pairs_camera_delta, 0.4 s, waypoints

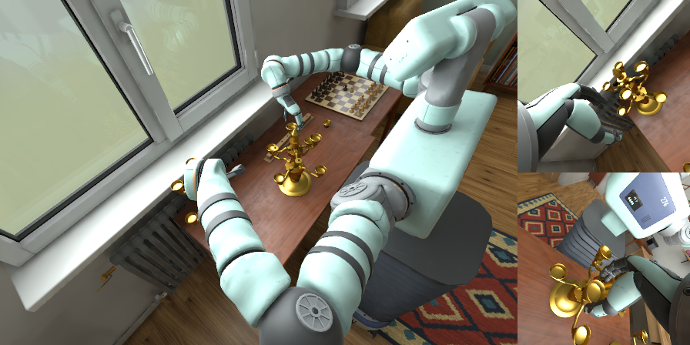R 125 -181 925, 6 63 78, 56 62 -55, 53, tips 13 6 104, 20 72 105, 6 72 105. L -143 68 650, 11 61 79, 76 46 -46, 53, tips 13 -6 104, 20 -72 105, 6 -72 105. Base. Camera 909, -11 -61 -79

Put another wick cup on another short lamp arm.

R: position x=-1 y=-8 z=-10 grip=-1 thumb thumb_x=+0 thumb_y=+0 thumb_z=+0 index index_x=+0 index_y=+0 index_z=+0 middle middle_x=+0 middle_y=+0 middle_z=+0 | L: position x=+0 y=+0 z=+0 grip=-1 thumb thumb_x=+0 thumb_y=+0 thumb_z=+0 index index_x=+0 index_y=+0 index_z=+0 middle middle_x=+0 middle_y=+0 middle_z=+0 | base forward=+0 left=+0 turn_left=+0.0
